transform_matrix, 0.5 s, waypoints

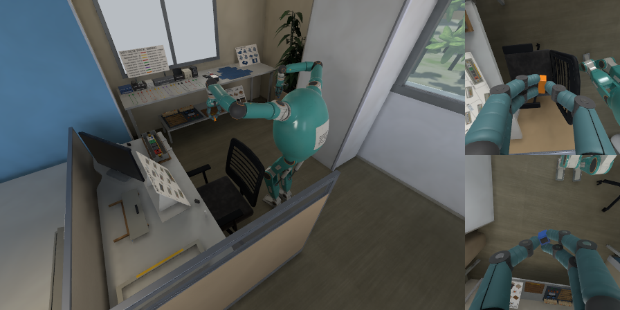R 377 -294 1020, 0 -1 -100, -5 100 -1, 4, tips 0 -12 145, 12 14 146, -12 5 145. L 372 485 1115, 1 0 -100, -37 -93 -1, 7, tips 0 11 145, 12 -12 146, -12 -13 146. Base. Camera -604 1209 1815, 56 -50 -66, -69 -73 -3
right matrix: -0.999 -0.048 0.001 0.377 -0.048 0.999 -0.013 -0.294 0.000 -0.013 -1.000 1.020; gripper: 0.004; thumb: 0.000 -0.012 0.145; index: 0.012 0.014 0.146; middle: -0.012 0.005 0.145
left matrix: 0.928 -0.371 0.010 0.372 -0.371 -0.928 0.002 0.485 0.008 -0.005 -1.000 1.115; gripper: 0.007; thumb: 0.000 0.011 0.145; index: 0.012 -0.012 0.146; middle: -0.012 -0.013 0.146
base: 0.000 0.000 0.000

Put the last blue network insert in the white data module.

right matrix: -0.999 -0.048 0.002 0.376 -0.048 0.999 -0.012 -0.295 -0.002 -0.012 -1.000 1.020; gripper: 0.000; thumb: 0.000 -0.002 0.141; index: 0.012 0.000 0.140; middle: -0.012 0.004 0.145
left matrix: 0.928 -0.372 0.011 0.371 -0.372 -0.928 0.003 0.484 0.009 -0.007 -1.000 1.116; gripper: 0.000; thumb: 0.000 -0.003 0.139; index: 0.012 0.001 0.141; middle: -0.012 -0.001 0.141
base: 0.032 -0.009 0.055
